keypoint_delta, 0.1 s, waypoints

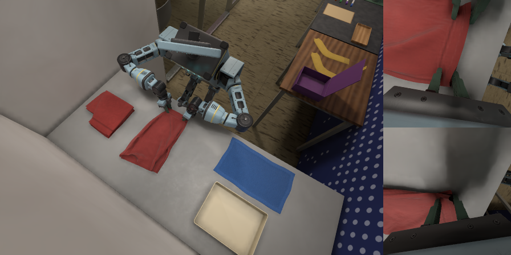R -126 1109 665, 24 94 -23, 43 11 90, 30. L -7 1109 598, -33 94 3, 44 12 89, 26. Base. Camera 1907, 3 90 43, 100 -4 0

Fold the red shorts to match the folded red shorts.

R498502496502501509498499499 L498502498498499495502501505 B500500500
